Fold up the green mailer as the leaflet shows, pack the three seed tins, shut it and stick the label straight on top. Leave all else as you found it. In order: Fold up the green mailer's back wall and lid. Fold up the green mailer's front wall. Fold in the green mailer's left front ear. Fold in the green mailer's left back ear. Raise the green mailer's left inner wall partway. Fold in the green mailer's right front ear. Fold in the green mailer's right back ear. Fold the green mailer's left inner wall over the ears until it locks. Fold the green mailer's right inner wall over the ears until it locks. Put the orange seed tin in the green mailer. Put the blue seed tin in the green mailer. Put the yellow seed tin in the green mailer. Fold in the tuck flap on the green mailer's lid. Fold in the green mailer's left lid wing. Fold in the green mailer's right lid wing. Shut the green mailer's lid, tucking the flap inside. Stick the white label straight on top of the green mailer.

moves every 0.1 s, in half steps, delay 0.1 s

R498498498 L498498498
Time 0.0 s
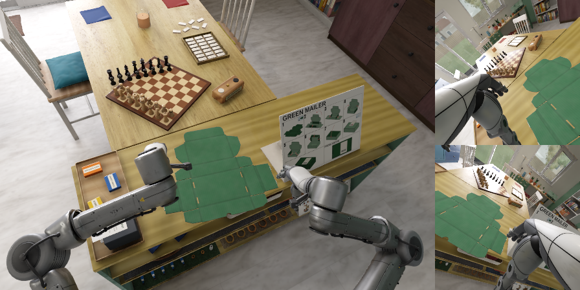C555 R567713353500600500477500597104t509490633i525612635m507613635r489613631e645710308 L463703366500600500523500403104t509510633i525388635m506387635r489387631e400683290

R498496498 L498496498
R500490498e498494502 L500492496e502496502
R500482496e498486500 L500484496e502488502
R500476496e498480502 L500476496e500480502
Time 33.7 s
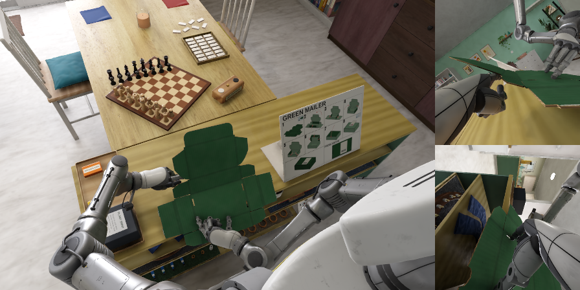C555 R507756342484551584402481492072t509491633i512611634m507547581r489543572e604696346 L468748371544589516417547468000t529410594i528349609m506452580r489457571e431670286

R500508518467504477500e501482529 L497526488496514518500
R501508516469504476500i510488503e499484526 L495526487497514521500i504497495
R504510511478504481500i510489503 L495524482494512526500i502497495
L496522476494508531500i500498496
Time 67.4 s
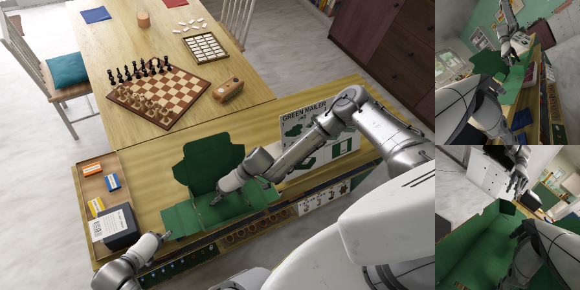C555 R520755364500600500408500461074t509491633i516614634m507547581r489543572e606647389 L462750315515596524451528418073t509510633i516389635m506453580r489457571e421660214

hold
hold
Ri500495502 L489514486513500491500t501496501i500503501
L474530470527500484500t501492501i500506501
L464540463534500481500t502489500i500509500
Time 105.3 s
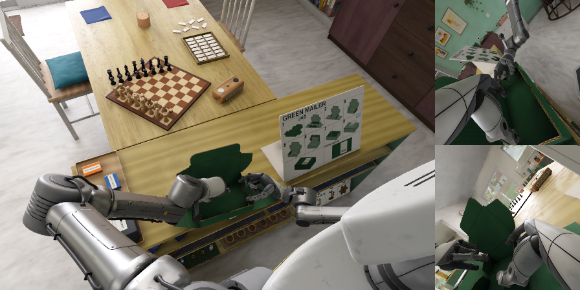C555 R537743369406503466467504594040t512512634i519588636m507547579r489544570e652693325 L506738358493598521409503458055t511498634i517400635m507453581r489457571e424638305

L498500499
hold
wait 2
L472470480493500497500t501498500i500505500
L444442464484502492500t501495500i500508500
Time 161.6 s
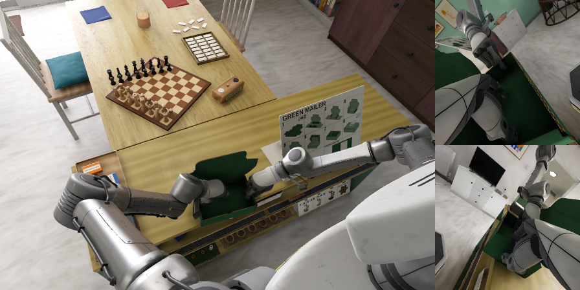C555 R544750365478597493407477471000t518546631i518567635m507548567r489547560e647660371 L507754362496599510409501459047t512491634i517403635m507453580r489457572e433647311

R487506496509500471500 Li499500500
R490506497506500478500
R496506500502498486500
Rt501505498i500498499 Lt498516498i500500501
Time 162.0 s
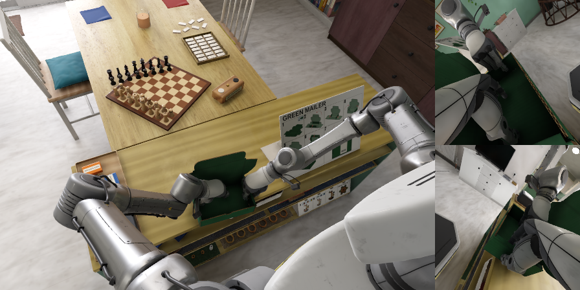C555 R543750365497600500405497470000t518544632i519567635m507548567r489547560e629643387 L507755362496599510409501459049t511493634i516403635m507453580r489457572e433647311

hold
Rt501506498 Lt498515498
Rt499497501i498499500m500498513r500497511 Lt500502499
R498504499t499501500i499496499m500498511r500497509 Lt500499499i501502500
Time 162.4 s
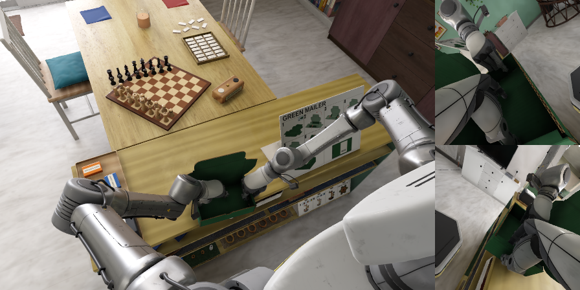C555 R543751365500600500405500469000t518544632i518566634m507549566r489547560e625641389 L507755361498599510409503459061t510505633i516402636m507453580r489457572e432648309

Rt500510497i501487496m500500508r500498505 Lt501496500
R500508500t502521491i504478491m500502501r500500497 Lt501493500
R502508501t502524489i504475489m500502499r500500497
R504508502t502524489i504475489m500501498r500500497 Lt501493500i501503500
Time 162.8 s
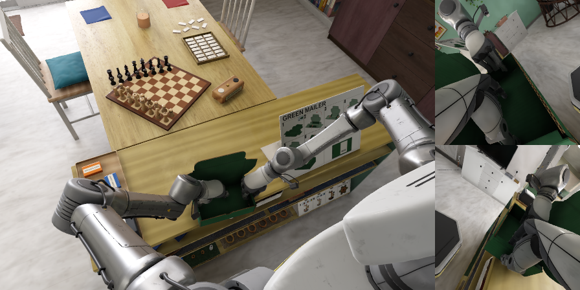C555 R543750365499600500405499469000t518544632i518565634m507547572r489544567e626641389 L507755361498599511409503459061t510505632i516402635m507453580r489457572e432648309

R504506500499500502500t502523489m500501498r500501497 Lt501493500
R507504499498500504500t502523489m500501498
R508504502497500507500t502523489m500500498r500501497 Lt501494501i501506501
R510502503495500511500t502523489
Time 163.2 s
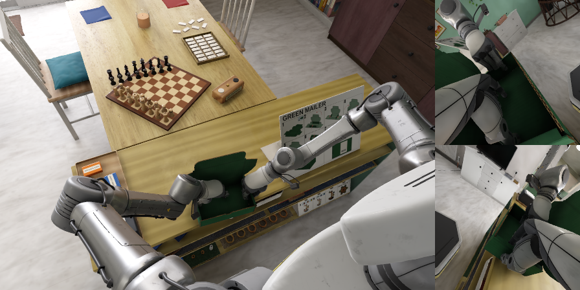C555 R543750365498600500405498470000t518545632i517565634m507549569r489545563e628642387 L506755361497599510409502459057t511499632i516400635m507453580r489457572e432648310

R512500503496500513500t502522489m500500499r500501498 Li501508501
R512500503496500513500t502522490 Lt501496500
R506502501499500506500t501521490i505473488 Lt501496500i501509501
R500502500503502495500t501520490 Lt501495500i501510501
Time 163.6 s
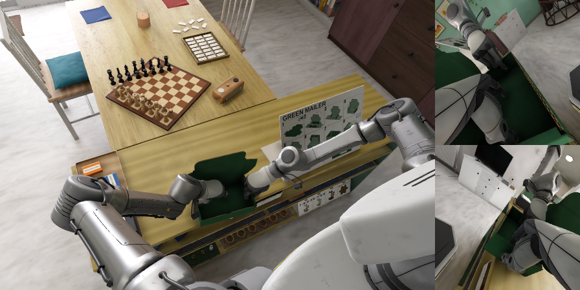C555 R543750365489599496406489469000t518547631i517566635m507549568r489546561e639651380 L506755361497599510409501459055t511498633i517400635m507453580r489457572e432647310

R498502499503502488500t501520490 Li500510501
Rt501520490 Lt501494500i500510501
R502502501t501521490 Lt501493500i500510501
Rt501521490
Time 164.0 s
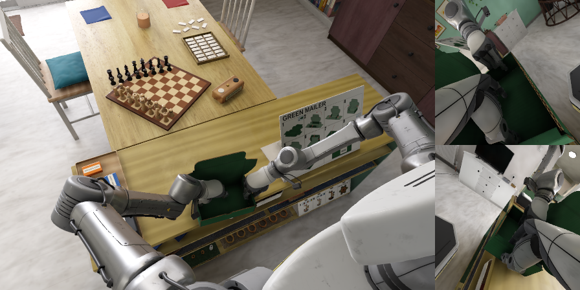C555 R543750365493600498405493470000t518546632i517566635m507549568r489546561e635647383 L506755361497599510409502459055t511498633i516401635m507453580r489457572e432647310

Rt501521490 Lt501492500i500509500
R500506500501500498500t500517493i504477491 Li501508500
R496508500503500495500t499514494i503481492 Lt501491500
R493512501503500490500t499512495i502483494 Li501505501
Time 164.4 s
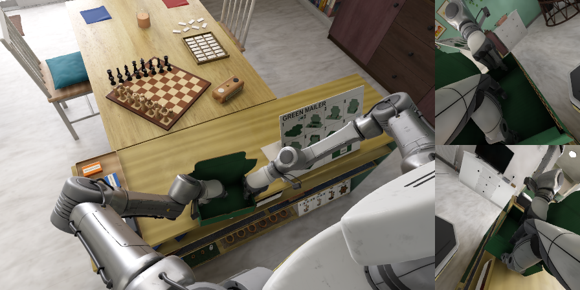C555 R543750365493600498405493470000t518546632i518565635m507549568r489546561e634647384 L506755361497599510409502459052t511498633i516406635m507453580r489457572e432648309

R491514500503500488500t499511496i501485495 Lt502490501
R492514503t499510496i502488496 Li501504501
R501500503498500504500t500511496 L499502502500500500500t502489501
R504500502t500512496i501489496 Lt502488501i501503500
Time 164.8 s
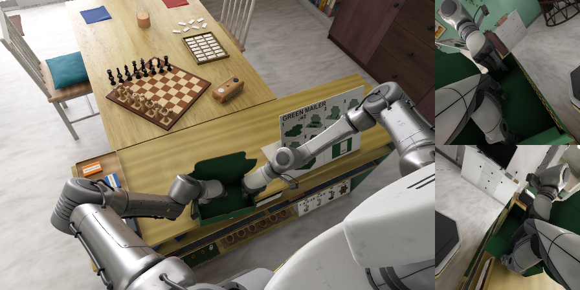C555 R542751365499600500405499470000t517543632i518563634m507549568r489546561e626642388 L506755361498599511409502459052t511498633i516406636m507453580r489457572e432648309

Rt501512496 L502502501i501503500
Rt500511497 Lt500498500i500499500
Rt500511496 Lt500499500
R498510499501500498500t500510496i502489496 L499510493t500501500i500497500
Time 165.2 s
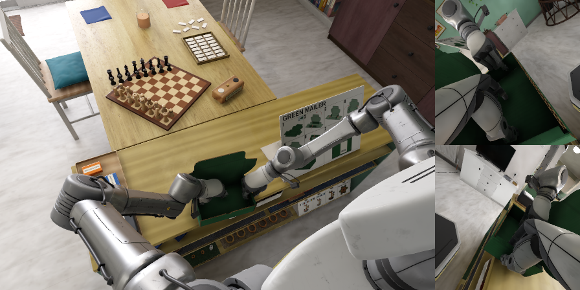C555 R542750365496600499405496470000t517543633i517564634m507549568r489546561e630644386 L506754362497599510409501459043t512490634i517408636m507453580r489457572e432647310

R496524500503500495500t500510496 L498522490500500496500t500502500i500496499
R495534502503500493500t500509497i502490497 L497528488501500494500t499502500i499496499
R497538501t500510497i501491497 Lt499503500
R499542502t501510497i501492498
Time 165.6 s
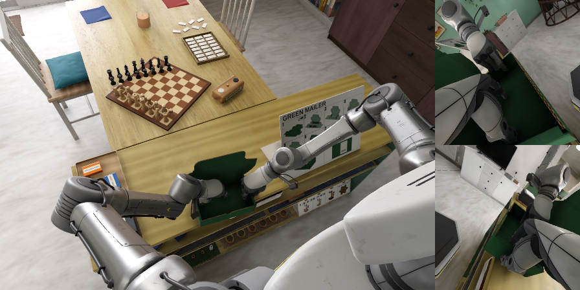C555 R542751365499600500405499470000t517542633i518562633m507549565r489546561e626643388 L506754362497599511409502460046t512491634i517404635m507453580r489457572e432648309

R504548502t501511496 L498528490t499504500
R505550503499502497500t501512496i501494498 Lt499505500
Rt501513496
R498502504500500500500t501514496 L498502504500500500500t499506501
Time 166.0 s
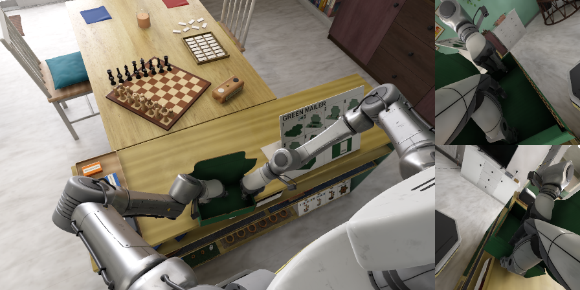C555 R541752365499600501405499470000t517539633i518559633m507548562r489546561e624643388 L506755362496599511408501460046t512490633i516403635m507453580r489457572e433647310

Rt501514496i500496499 Lt499507501
Rt501512496i501494498 Li501502501
R503504495t501513496 Lt500500501i501500501
Rt501513496 Lt500499500
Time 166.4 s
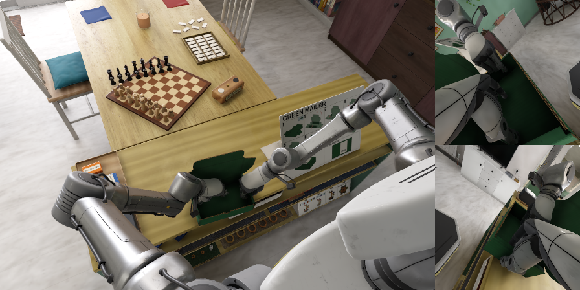C555 R540752366499600502405500469000t517540634i518561633m507549565r489546561e624641389 L506755363496599511408501461052t511496634i516404635m507453580r489457572e432647310

R504506495496500500500t501513496
R508506493495500497500t501512496 Lt500498499i501500500
R511506492t501512496i501493498
Rt501512496
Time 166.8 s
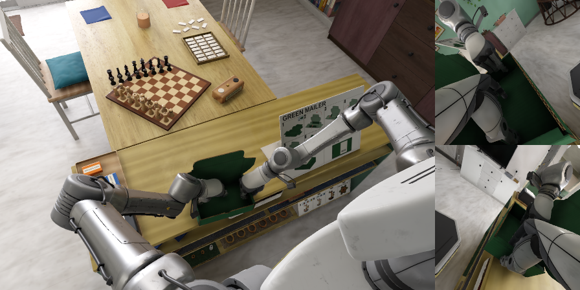C555 R541752366499600500405499470000t517540634i518562633m507549566r489546561e625642389 L506755363496599512408501460052t511496634i516403636m507453580r489457572e432647310

Rt501512496i501491497 Lt500498500
Rt501512496
Rt501512496 Li500502500
R504506495t501512496 L501496494t501494501i500504500
R500504500t501512496 L504484491498500499500t501493501i500505500
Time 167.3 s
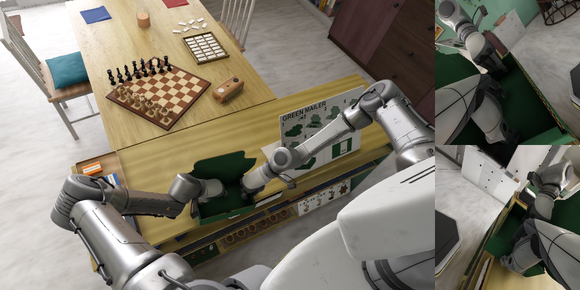C555 R541751366500600500405500470000t517541634i517562634m507550566r489546561e624641389 L506755362496599512408501460051t511495633i517402635m507453580r489457572e432647310

R496502503t501512496 L507474490i500505500
R496500505t501512496 L507468490499500497500t500501500i500501500
R491500509497498501500t501512496 L501454485494502495500t500490499i500512500m500500499r500499498
R485500513498496499500t501512496 L489428477487502494500t500501500i500502500m500500501r500499500
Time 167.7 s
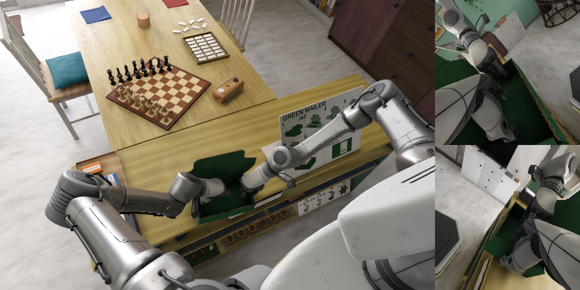C555 R541751366500600500405500470000t517541634i517562634m507549566r489546561e624641389 L507750361497599511408502460043t512489634i517408635m507453580r489457572e431643310

R481502516500494500500t501512496 L475422474486494493500t499500500i500502500m500500501
R477502516500494500500t501512496 L465440476487484494500t500503500i500496500m500500501r500500501
R478500514500494500500t501512496 L456462481490476497500
R477502516500494500500t501512496 L451476483496470500500
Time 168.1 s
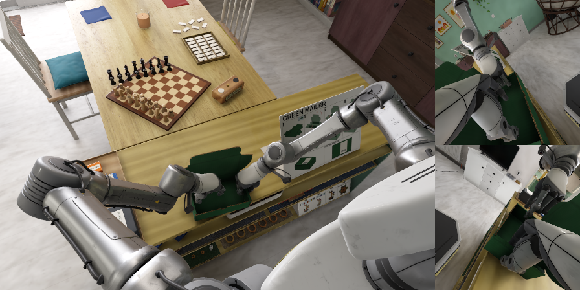C555 R537751370500600499406500466000t517540634i517561634m507549566r489546561e622643389 L503736356501600503410502456040t512488634i517411636m507453581r489456571e425629309

R479502516500494500500t501512496 L449484487497466501500
R480502515500494500500t501512496 L449486487500464500500
R480502515500494500500t501512496 L448486488500464500500
R479502516500494500500t501512496 L446488487499464502500
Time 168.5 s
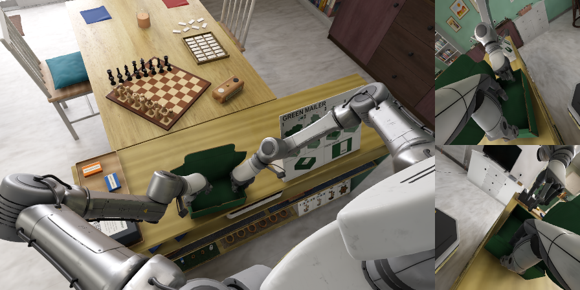C555 R532752373500600499408500462000t517540634i517561634m507549566r489546561e619644389 L491732353501600501425501433040t512488634i517410636m507453581r489456571e417627299

R479502516500494500500t501512496 L451488487499466502500
R481502516500494500500t501512496 L455488487499468502500
R486502511t500512496 L464490492499476502500
R491502505500496500500t500512496 L480494495500486500500e493496486
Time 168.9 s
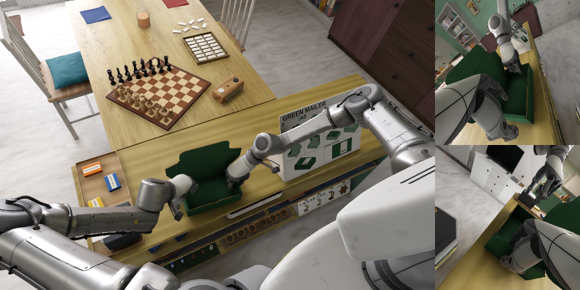C555 R528751377500600499409500458000t517540634i517561634m507549566r489546561e615646389 L481729351500600500443500418040t512488634i517410636m507453581r489456571e411628287

R496502503t500512496 L492496498502494501500
Rt500512496
Rt500512496
Rt500512496
Rt500512496
Rt500512496 B501504500
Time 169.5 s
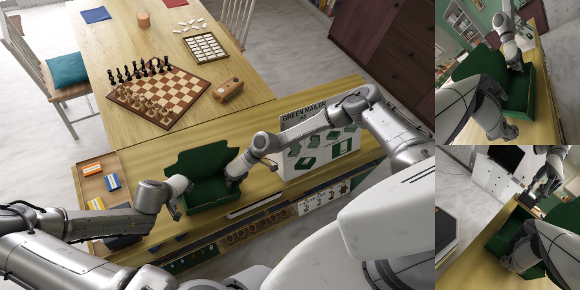C555 R527751377500600499410500456000t517540634i517561634m507549566r489546561e614646389 L479729350500600500447500415040t512488634i517410636m507453581r489456571e410627285

Rt500512496 B504516500
Rt500512496 B508530499
Rt500512496 B510538499
Rt500512496 B509536500
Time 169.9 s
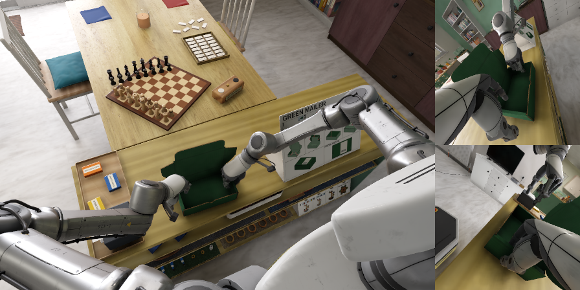C555 R523751377499600499410499457000t517540634i517561634m507549566r489546561e608646388 L474728350499600500447500415040t512488634i517410636m507453581r489456571e404627284

Rt500512496 B506524500
Rt500512496
Rt500512496
Rt500512496i502491497 L517494501499500502500
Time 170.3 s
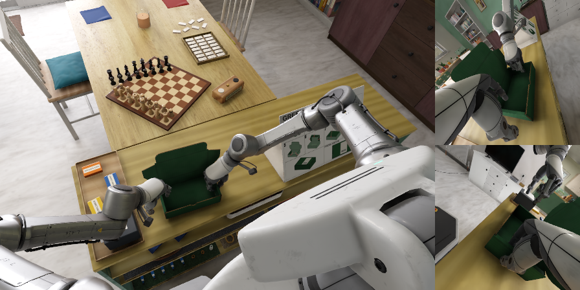C555 R509752374501600499410501457000t517540634i517561634m507549566r489546561e597646385 L460729347501600501447501415040t512488634i517410636m507453581r489456571e393627282

Rt500512496
Rt500512496
Rt500512496
Rt501513496
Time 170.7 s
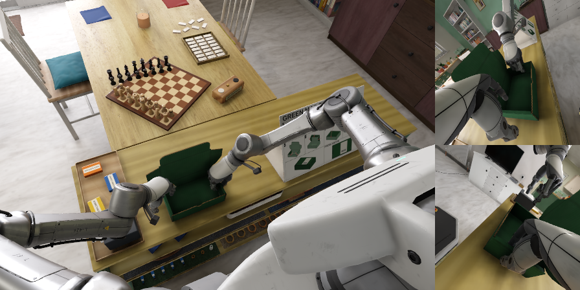C555 R512751375500600499410499457000t517540634i518561634m507549566r489546561e598646386 L463729347500600500447500415040t512488634i517410636m507453581r489456571e394627282

Rt501513496
Rt501513496 L504498500
Rt501513496
R501498498t500509497i500493498 L493498497500498500500
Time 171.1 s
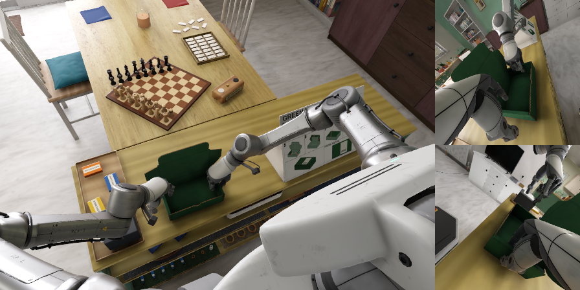C555 R511751374500600499410500457000t517540634i518561634m507549567r489546561e597646386 L462729347500600500447500415040t512488634i517410636m507453581r489456571e393627282

Rt500503499i500498499m500500501 L458500486500486500500
Rt500499500i501500500m500500499 L421500480500474500500
R500498496502500501500i501501500m500500499 L400498486500468500500
Rt500499500m500500499 L398496505500468500500
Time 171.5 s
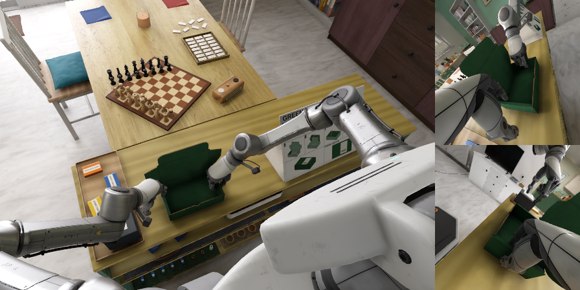C555 R511751375500600499410500457000t517539634i518562634m507549567r489546561e597646386 L454729346500600500455500411040t512488634i517410636m507453581r489456571e391627274

R502498496i500501500m500500501 L399496525500468500500
R504496497t500497500i500503500m500500501 L405494541502468501500e496488494
R504486497t499491499i499509500m500499504r500499503 L413496552501468503500e502490514
R501474498t498491500i498510501m500498508r500499506 L419496559501468503500
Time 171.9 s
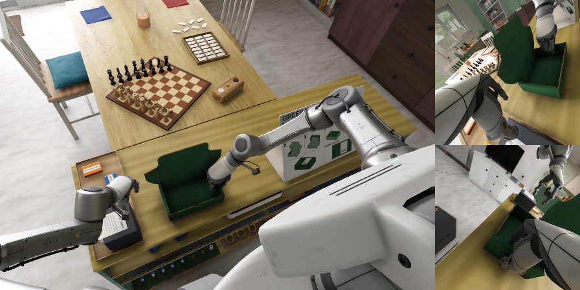C555 R511751374500600500410500457003t516538634i518564634m507549567r489546561e598646386 L433728350501600500477500403040t512488634i517410636m507453581r489456571e388625267

R500468500m500498509r500499506 L422498562499468502500
R501468498i499502501m500499508r500499506 L423498563500470500500
R503468499m499500506r500499505 L425498564501470503500
R503468499m499500502r500499504 L423498563501468503500
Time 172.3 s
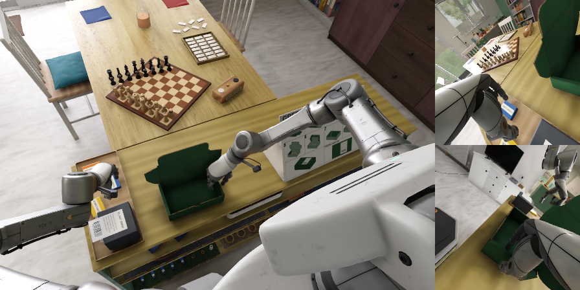C555 R511746374500600500410500457015t515529634i517574635m507547576r489545567e598640387 L416728363501600499499499400040t512488634i517410636m507453581r489456571e390624272

R504468500m500500502 L426498562501468503500
R510470502 L426498562501470503500e522504557
R528476511 L423500563501470503500e527502564
R544482519500500500500 L425498564501470503500
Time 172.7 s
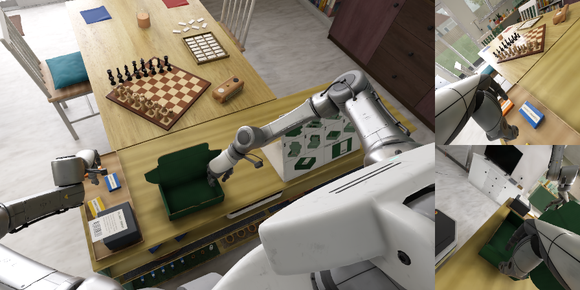C555 R512739374500600500410500457015t515529634i517573635m507547579r489544571e599634389 L399729376501600500522499402040t512488634i517410636m507453581r489456571e393625281

R551486522 L431498560501470503500
R549488519 L439498553501474503500
R532492513 L459498536501482503500
R515496505 L479496516
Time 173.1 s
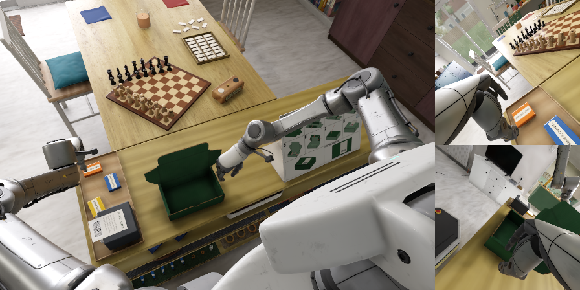C555 R521736379500600500410500457015t515529634i517573635m507547580r489544571e609631388 L384729389501600500541499409040t512488634i517410636m507453581r489456571e399625293

R504498500 L494498504499496502500
R501498498
hold
hold
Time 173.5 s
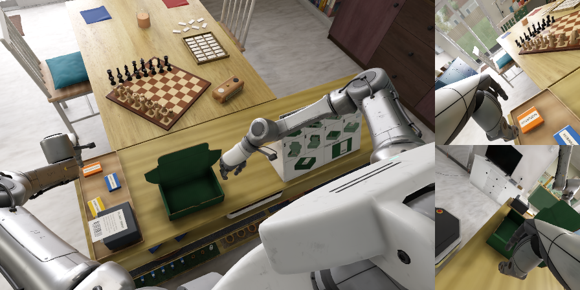C555 R523736380500600500410500457015t515529634i517573635m507547580r489544571e610631388 L381729391500600500545499411040t512488634i517410636m507453581r489456571e401626297

hold
hold
R502496496
L503498495
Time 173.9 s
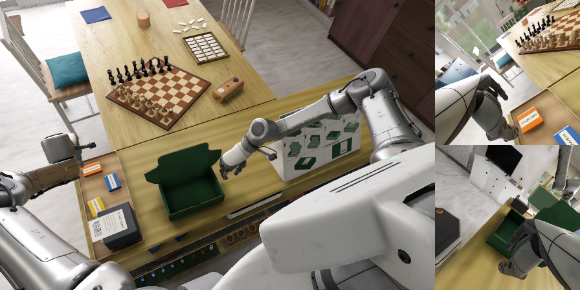C555 R523736380500600500410500457015t515529634i517573635m507547580r489544571e610631388 L381729391500600500545500411040t512488634i517410636m507453581r489456571e401626297

hold
hold
hold
L509524500
L516548503502502501500
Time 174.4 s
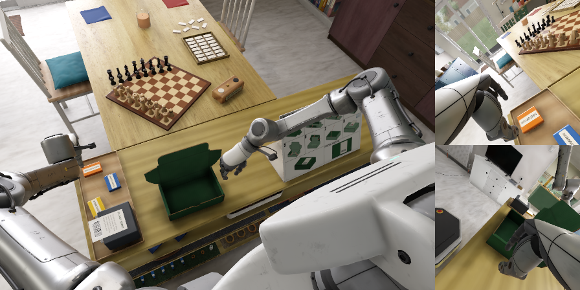C555 R523736380500600500410500457015t515529634i517573635m507547580r489544571e610631388 L381729391500600500545500411040t512488634i517410636m507453581r489456571e400626296

L518562504
L515562505
L510568502
L506570501
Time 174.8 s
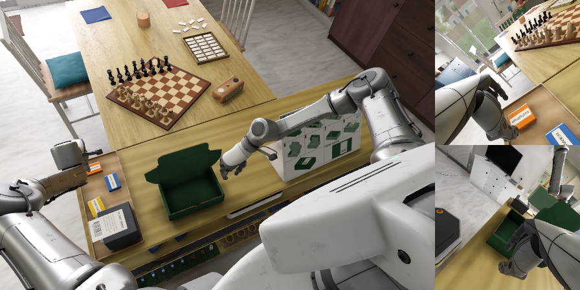C555 R523736380500600500410500457015t515529634i517573635m507547580r489544571e610631388 L384740392500600500544500410040t512488634i517410636m507453581r489456571e405637298

L502558496
L502540496
L502518496
hold
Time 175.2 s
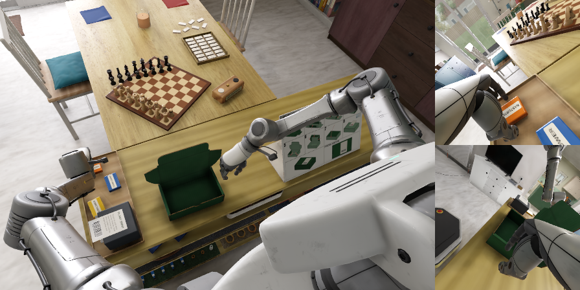C555 R523736380500600500410500457015t515529634i517573635m507547580r489544571e610631388 L384752393500600500544500410040t512488634i517410636m507453581r489456571e412649300

hold
hold
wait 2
L500496496
hold
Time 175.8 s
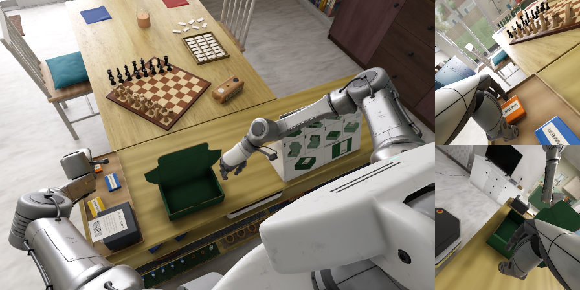C555 R523736380500600500410500457015t515529634i517573635m507547580r489544571e610631388 L384754393500600500545500410040t512488634i517410636m507453581r489456571e412650300

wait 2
Lt501497500i500503500
Lt501496500i500505500
hold
Li499505500
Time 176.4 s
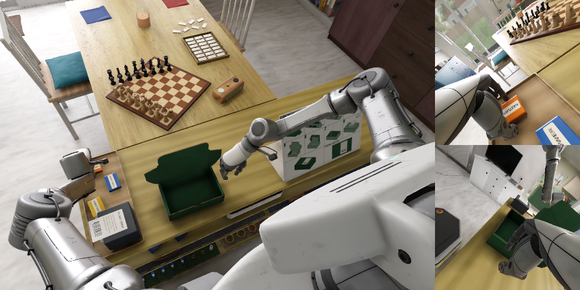C555 R523736380500600500410500457015t515529634i517573635m507547580r489544571e610631388 L384754393500600500545500410035t513485634i517414636m507453581r489456571e412650300

Lt500499500i499505500
Lt500499500i500505500
Lt500498500i500506500
Lt500497500i500506500
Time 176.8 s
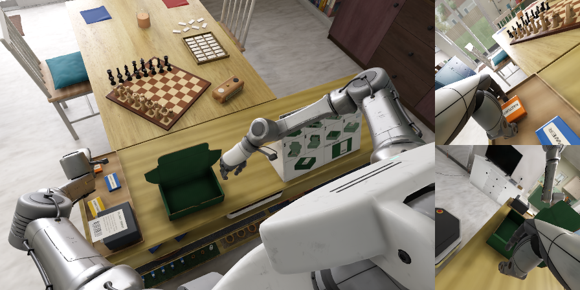C555 R523736380500600500410500457015t515529634i517573635m507547580r489544571e610631388 L384754393500600500545500410031t513483634i516419636m507453581r489456571e412650300

Lt501496500i500506500
Lt500497500m500500499
Lt501489498i502512497m500500497r500500498
Lt501480497i502519495m500500496r500500497
Lt502478496i503521494r500500497
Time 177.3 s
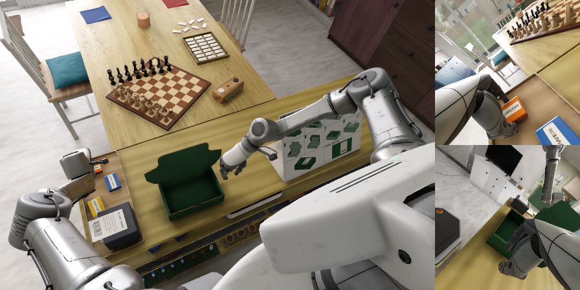C555 R523736380500600500410500457015t515529634i517573635m507547580r489544571e610631388 L384754393500600500545500410028t513482634i516422636m507453579r489456571e412650300

Lt502476495i503521494m500500497r500500497
Lt502476495i503521494m500500497r500500497
Lt502477495m500500497r500500497
Lt502477495m500500497r500500497
